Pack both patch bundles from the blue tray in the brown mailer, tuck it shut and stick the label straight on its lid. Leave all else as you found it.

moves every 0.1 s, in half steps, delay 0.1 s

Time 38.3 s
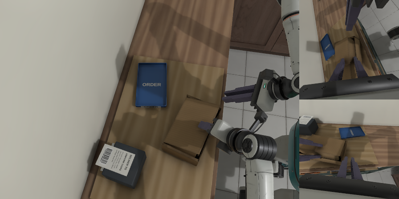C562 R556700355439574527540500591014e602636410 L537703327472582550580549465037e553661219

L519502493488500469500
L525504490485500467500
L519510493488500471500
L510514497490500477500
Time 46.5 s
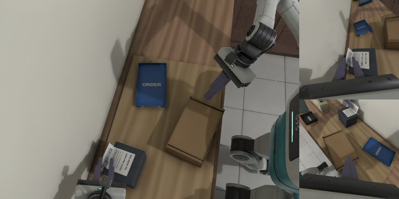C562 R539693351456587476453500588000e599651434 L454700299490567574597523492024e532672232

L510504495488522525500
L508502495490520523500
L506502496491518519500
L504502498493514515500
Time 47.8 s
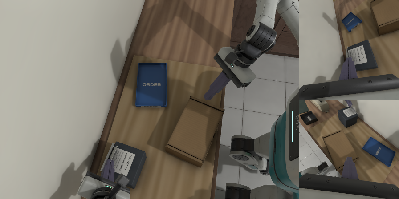C562 R539693351456587476453500588000e599651434 L456700298489572568585542469000e533671229

hold
hold
L508484495
L516466493
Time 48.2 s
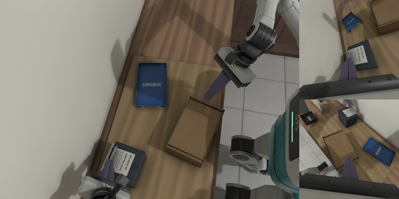C562 R539694351456587476453500588000e599651434 L456700298489572568585542469000e533671229

L525448490
L527438492
L530440496500498498500
L534446499502496496500
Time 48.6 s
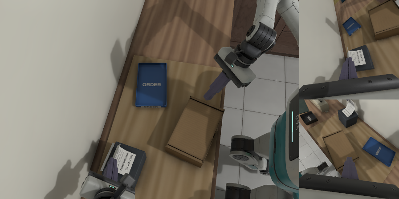C562 R539693351456587476453500588000e599651434 L462688296488572568585542470000e534667225

L538456505503494492500e516482475
L543466513505490488500
L550478522507484483500
L554486530509480481500
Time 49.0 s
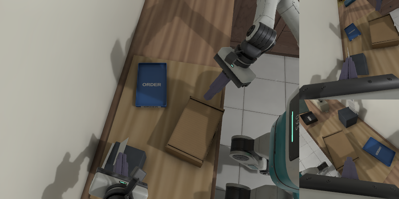C562 R539693351456587476453500588000e599651434 L471679298489571569590537477000e537664220

L557494534508478477500
L559500536510478475500
L557502534510476475500
L552502530510476475500
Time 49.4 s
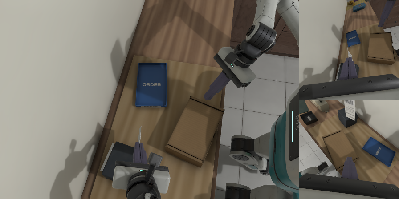C562 R539694351456587476453500588000e599651434 L484679305488568572598521496000e541665213

L548502528512476475500
L546504527512474473500
L544502521510474473500
L542502519510476475500
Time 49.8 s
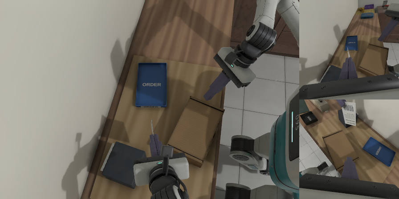C562 R539693351456587476453500588000e599651434 L494679312486565575599502516000e545666207

L537504517510476475500
L537504517510476475500
L537502517510476475500
L539504517510476475500
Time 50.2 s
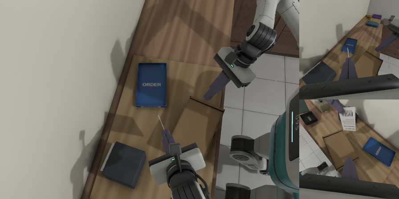C562 R539693351456587476453500588000e599651434 L503680315484562577592482534000e548666203

L539506517510476475500
L541506517510476475500
L542506519510474475500e513486489
L544506519510474475500e510486495
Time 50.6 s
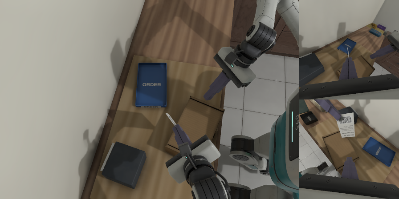C562 R539693351456587476453500588000e599651434 L512681319480559578579462549000e551666201

L546506519510476475500e506492498
L546510519510476473500e504492498
L546510519510476475500
L548510521510476475500
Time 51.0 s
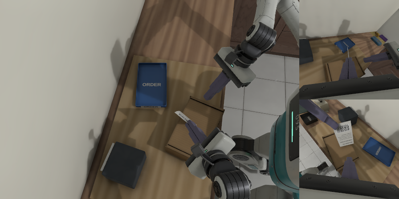C562 R539693351456587476453500588000e599651434 L522683324476558578559445559000e552663199

L548510521510474473500
L546512519508476475500
L535522513507482481500
L520534504505488488500
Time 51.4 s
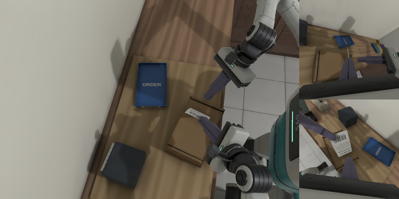C562 R539693351456587476453500588000e599651434 L532685328472557578537432563000e551661201

L503542492
L490544479
L486544475
L488544477
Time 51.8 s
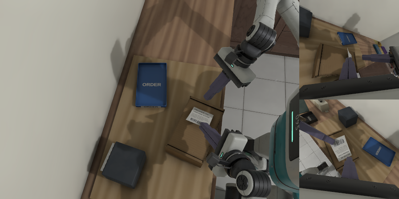C562 R539693351456587476453500588000e599651434 L533695325472556578532429563000e553665199

L493538484
L497526492
L500514496
hold
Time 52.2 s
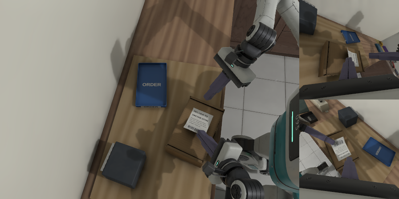C562 R539693351456587476453500588000e599651434 L531702322472556578532429563000e556669195

hold
R491514481 L500500500
R481528463
R476538454
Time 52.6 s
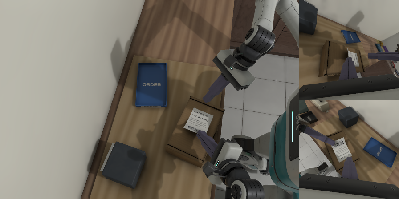C562 R537696348456587476453500588000e597651433 L531702322472557577532430563000e556670195

R476542452
R486542469
R495538490
R500530500
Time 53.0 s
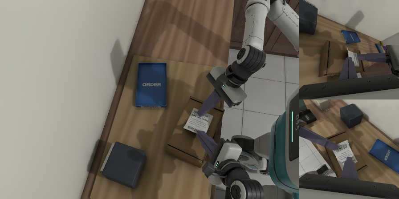C562 R533705340456587477453500588000e588652427 L531702322472557577532429563000e556670195

R500522500 L500500500500500500513
hold
hold
hold
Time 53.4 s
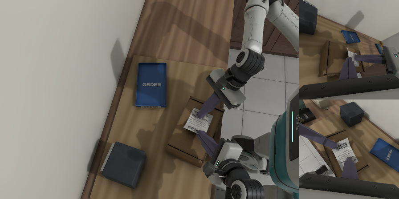C562 R533707340455586476453500588000e587654427 L531702322471556577532430563000e556670195

hold
hold
hold
hold
R500510500 L492490495
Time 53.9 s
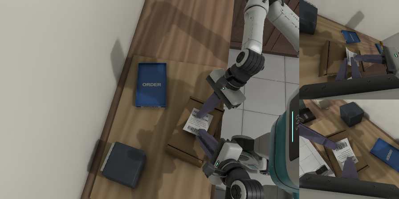C562 R533707340455586476453500588000e587654427 L531702322472557577532430563013e556670195

L481480485
L468470476
L462462469500498500540
R502510506502500498500 L451460466500500500540e523492482
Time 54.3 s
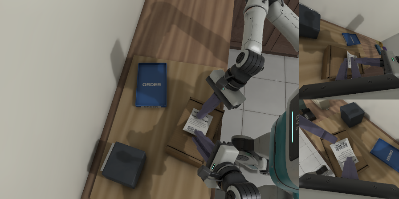C562 R533708339455586476453500588000e587654427 L527697318472556578532429563013e558669193

R502506504 L439462458500500500540
R500494504 L430462455500500500540
R498480498 L430464455500500500540
R488468479 L443470464500500500540
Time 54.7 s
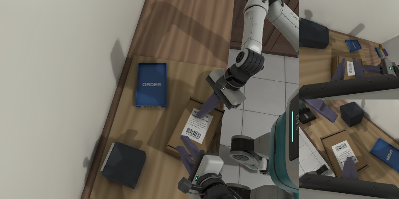C562 R533707340456587476453500588000e587654427 L513688309472556578532429563039e562668190

R483474463e475474464 L460478473500500500521
R481496461 L477490486
R484516469
R491530483 L500500502
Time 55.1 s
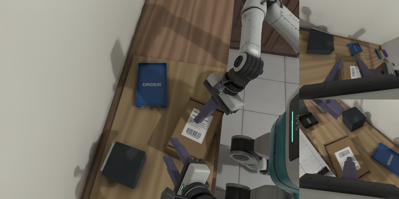C562 R530704333456587477453500588000e583650421 L505684304472556578532429563066e562668191

R498534494
R500522500
hold
R500496500
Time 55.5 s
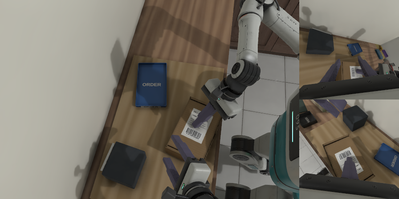C562 R529708331455586476453500588000e580652419 L505684304472556578532429563070e562668191

R498480494
R490468479
R483472465
R481494463
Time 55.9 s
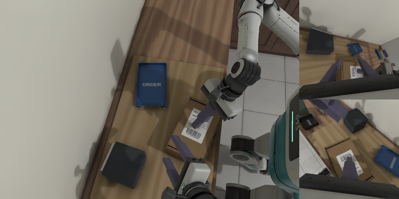C562 R527703328456587477453500588000e579650417 L505684304472556578532429563070e562668191

R484516469
R491530483
R498532494
R502522500 L500500500
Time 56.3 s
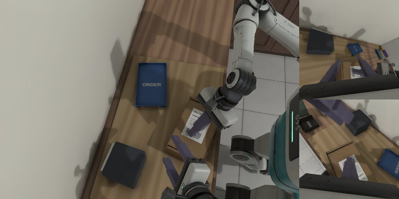C562 R524707322456587477453500588000e575650411 L505684304472556578532429563070e562668191

hold
hold
hold
R500494502
R504474504502500498540e508480499
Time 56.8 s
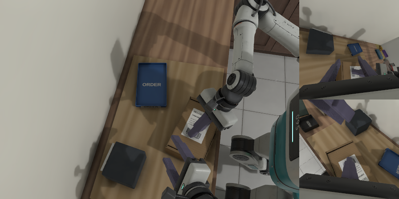C562 R524708322455586476453500588000e574651411 L505684304472556578532429563070e562668191

R515454515500500500540e521472512
R530444532500500500540
R548446547500500500540
R558450556500500500540
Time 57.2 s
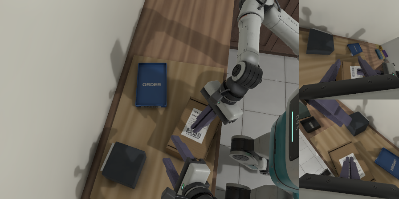C562 R528699326456587477453500588015e579647414 L505684304472556578532429563070e562669191

R561452560500500500534
R561452562
R561452562
R561452560
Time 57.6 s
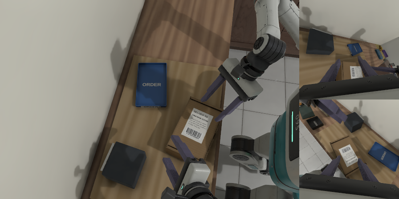C562 R541688339455586476453500588070e592645426 L505684304472556578532429563070e562669191

R550462548
R535474536
R517488519
R504496506
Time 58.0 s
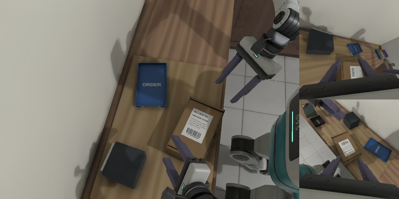C562 R552679350455586476453500588070e603645434 L505684304472556578532429563070e562669191

hold
hold
hold
hold
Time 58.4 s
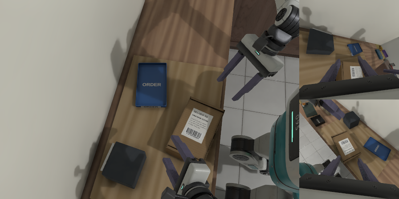C562 R553679350456586476453500588070e604645434 L505684304472556578532429563070e562668191

hold
hold
hold
hold
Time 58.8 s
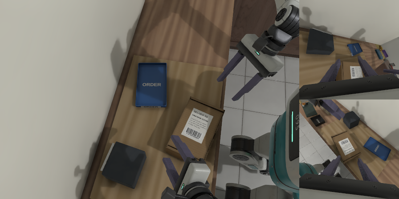C562 R553679350456586477453500588070e604645434 L505684304472556578532429563070e562668191

hold
hold
hold
hold
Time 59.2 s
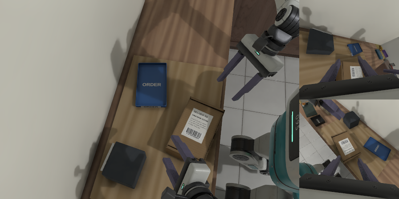C562 R552679350456586477453500588070e604645434 L505684304472556578532429563070e562668191

done
